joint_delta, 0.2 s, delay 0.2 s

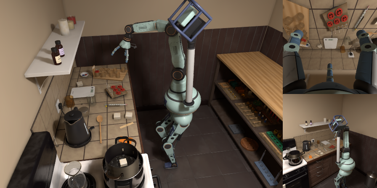R joints 19 2 96 12 60 -91, 483 -118 1259, 35 5 -94, 34 92 18, 142, tips 0 -82 147, 71 41 147, -71 41 147. Torso joints 315. Base. Camera 291 1564 2034, 1 -82 -57, -100 0 -2

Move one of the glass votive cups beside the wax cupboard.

R500499501500500500500 B547445521
